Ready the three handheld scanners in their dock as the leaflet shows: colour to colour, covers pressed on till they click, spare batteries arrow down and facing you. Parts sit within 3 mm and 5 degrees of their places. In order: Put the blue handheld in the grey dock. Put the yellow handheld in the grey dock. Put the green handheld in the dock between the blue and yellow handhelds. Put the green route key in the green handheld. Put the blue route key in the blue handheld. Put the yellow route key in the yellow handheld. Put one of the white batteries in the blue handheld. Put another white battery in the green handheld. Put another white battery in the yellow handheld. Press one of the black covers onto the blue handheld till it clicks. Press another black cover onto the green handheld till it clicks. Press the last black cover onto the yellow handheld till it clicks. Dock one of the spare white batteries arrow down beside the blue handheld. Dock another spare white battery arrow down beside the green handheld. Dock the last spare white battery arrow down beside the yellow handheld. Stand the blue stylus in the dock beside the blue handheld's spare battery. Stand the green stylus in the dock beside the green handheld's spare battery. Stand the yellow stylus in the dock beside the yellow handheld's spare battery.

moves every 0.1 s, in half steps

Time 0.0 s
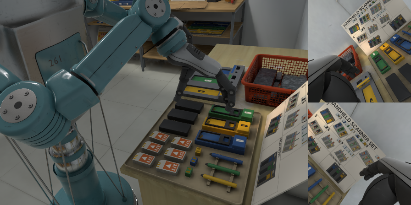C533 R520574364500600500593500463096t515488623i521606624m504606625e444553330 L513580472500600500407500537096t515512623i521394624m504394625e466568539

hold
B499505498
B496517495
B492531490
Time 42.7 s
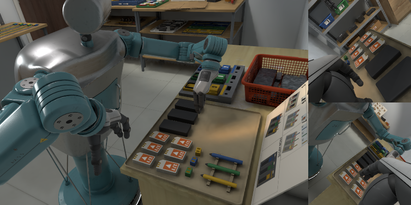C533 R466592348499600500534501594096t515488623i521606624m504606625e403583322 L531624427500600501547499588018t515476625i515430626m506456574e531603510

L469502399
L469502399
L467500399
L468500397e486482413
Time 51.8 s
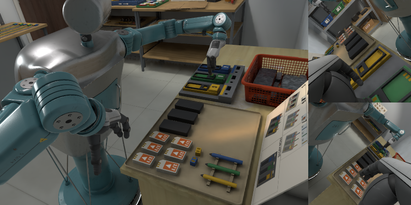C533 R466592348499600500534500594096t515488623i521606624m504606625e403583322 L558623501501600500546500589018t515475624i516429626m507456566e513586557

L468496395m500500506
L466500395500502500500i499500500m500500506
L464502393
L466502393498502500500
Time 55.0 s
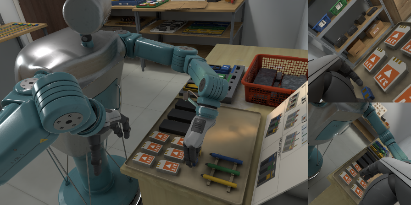C533 R466592348499600500534500594096t515488623i521606624m504606625e403583322 L517635378500600500553500585018t515476624i515429626m507456574e522592467

L500510500t500496500i500506500
Lt500495500i501506500
Lt500495500i501506500
Lt500498499i500503499
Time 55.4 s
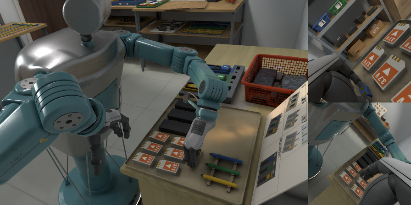C533 R466592348499600500534500594096t515488623i521606624m504606625e403583322 L517637378500600500553500585011t515472625i515436626m507456574e522592466

Lt501493498i501507498m500500498
Lt501489496i502511496m500500497
Lt501488496i502512496m500500497
Lt501487497i502513496m500500497
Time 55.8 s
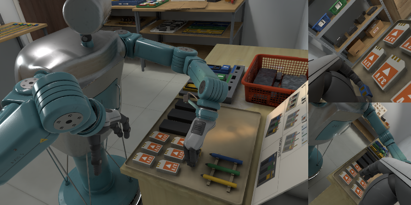C533 R466592348499600500534500594096t515488623i521606624m504606625e403583322 L517637378500600500553500585009t515471624i516437625m507456571e522592467

Lm500500497
L502486502m500500497
L500462502m500500497
L507448519
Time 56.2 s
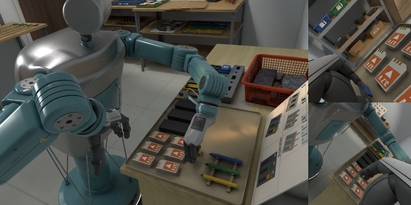C533 R466592348499600500534500594096t515488623i521606624m504606625e403583322 L517632378500600500553500585009t515471624i516437625m507456568e522591467

L518448549m500500497e528474550
L530462580e538484579
L535480595500498500500m500500497e539496595
L537492601e533504599
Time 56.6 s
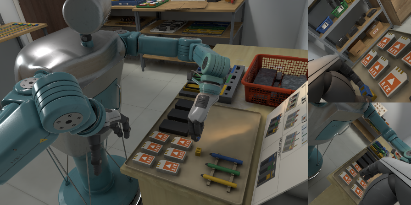C533 R466592348499600500534500594096t515488623i521606624m504606625e403583322 L524625395501600500552500585009t515471624i516437625m507456565e530587481

L536494603500498502500e525504600
L536494603m500499498
L536494603
L538494603502498500500
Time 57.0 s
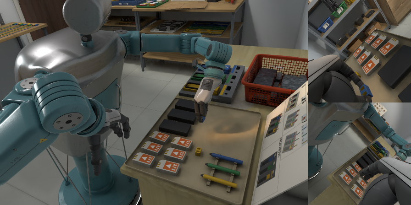C533 R466592348499600500534500594096t515488623i521606624m504606625e403583322 L532624417501600499551501586010t515471624i516437625m507455562e533589503

L538494603
L537494601e491494588
L537494601502498502500
L536494603
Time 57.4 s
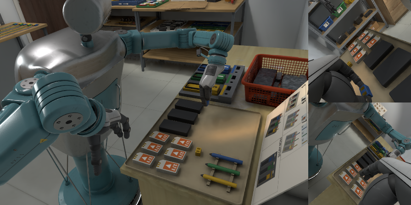C533 R466592348499600500534500594096t515488623i521606624m504606625e403583322 L540622439501600499550500587010t515471624i516437625m507455562e532588522

L536496603
L537496601500498500500
L539498601e473492568
L538500603e471488562
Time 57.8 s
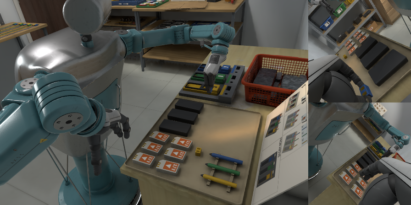C533 R466592348499600500534500594096t515488623i521606624m504606625e403583322 L548622461501600499549501587010t515471624i516437625m507455562e526588538

L536500603502498500500
L537500601
L537500601
L539498601
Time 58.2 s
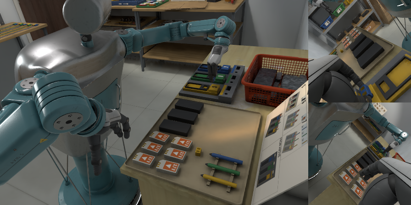C533 R466592348499600500534500594096t515488623i521606624m504606625e403583322 L555621480500600499548501588010t515471624i516437625m507455562e520587549

L537500601502498500500t502488497
L537500601
L536500603
L536500603500498500500e489488513
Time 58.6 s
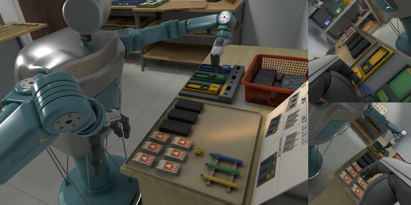C533 R466592348499600500534500594096t515488623i521606624m504606625e403583322 L563621502500600499547501588010t516471624i516437625m507455562e516586554

L537500601
L539502601502498498500
L539506601502498498500
L532516583
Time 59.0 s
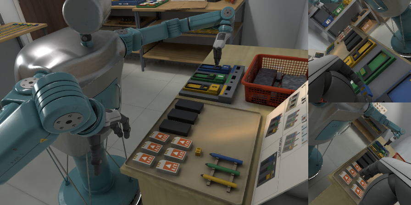C533 R466592348499600500534500594096t515488623i521606624m504606625e403583322 L571622527501600498546501589010t516471624i516437625m507455562e517584553

L518534551
L508536525
L503520508
hold
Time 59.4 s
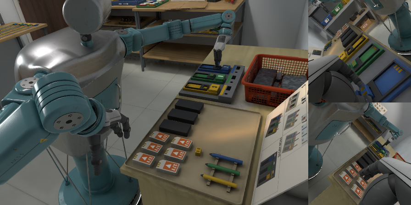C533 R466592348499600500534500594096t515488623i521606624m504606625e403583322 L573628532501600499546501589010t516471624i516437625m507455562e518586551

hold
L500502498
L500504498
L500508498
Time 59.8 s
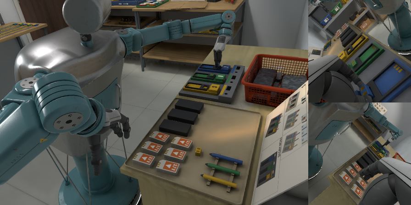C533 R466592348499600500534500594096t515488623i521606624m504606625e403583322 L573628531501600499546500589010t516471624i516437625m507455562e518586551

L500510500
L500510500
L500508500
hold
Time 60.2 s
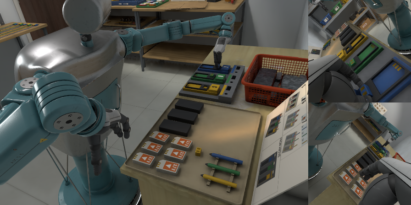C533 R466592348499600500534500594096t515488623i521606624m504606625e403583322 L573630531501600499546500589010t516471625i516437626m507455562e518586552

L500502500
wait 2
Lt501494499i501506499
Lt500499500i500500501
L500504500t500501500i500499500
Lt500501500i500498500
Lt500502499i500497499
Lt500502500i500496500
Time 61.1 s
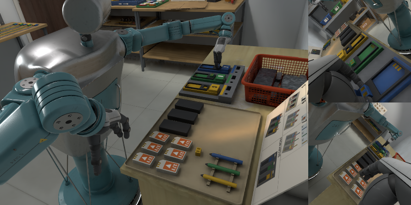C533 R466592348499600500534500594096t515488623i521606624m504606625e403583322 L573630531501600499546500589013t516474625i516436625m507455562e518586552

Lt500505500i500493500m500501504
Lt499505500i499492500m500502507
Lt499506500i499492500m499501509
Lt499501500i499496500
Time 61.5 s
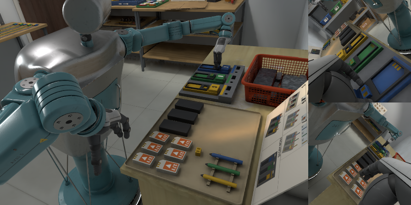C533 R466592348499600500534500594096t515488623i521606624m504606625e403583322 L573630531501600499546500589020t516478624i516429625m507457567e518587552

L500486498i500501500m500500505
L498460496t500498500m500500502
L492452471500498498500m500500502
L477466434t500499500
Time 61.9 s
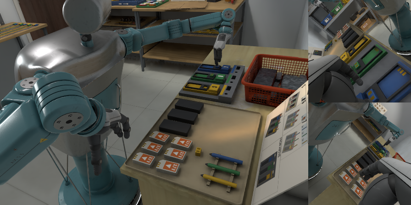C533 R466592348499600500534500594096t515488623i521606624m504606625e403583322 L572624529502600500545500589020t515477624i515429625m506457573e517585552

L467486405i500501500e484496521
L462498395500498502500
L462500391
L462502391498498502500
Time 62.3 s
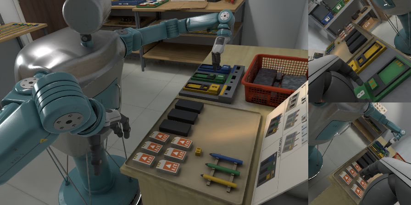C533 R466592348499600500534500594096t515488623i521606624m504606625e403583322 L566622511502600501544499590019t515477624i515429625m506457574e515585555

L462502391
L462502391498498500500
L462504391e520502475
L462504391498498502500
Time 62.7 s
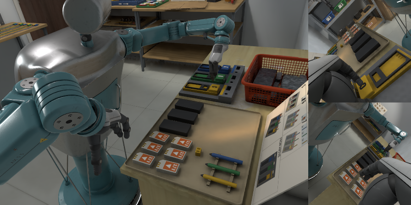C533 R466592348499600500534501594096t515488623i521606624m504606625e403583322 L557623485502600501543499590019t515477624i515429625m506457574e518586551

L464502391
L464502393498498500500
L462502393
L462502393500498500500
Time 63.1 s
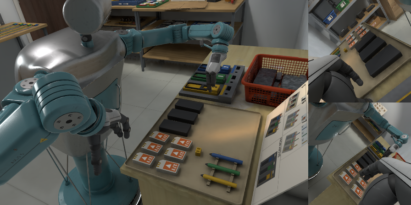C533 R466592348499600500534501594096t515488623i521606624m504606625e403583322 L550623464501600500542499591019t515477624i515429625m506457574e525588541

L462500391e529502434
L462500393498498500500e527498430
L464502393498498500500e524498426
L464504393e520502419
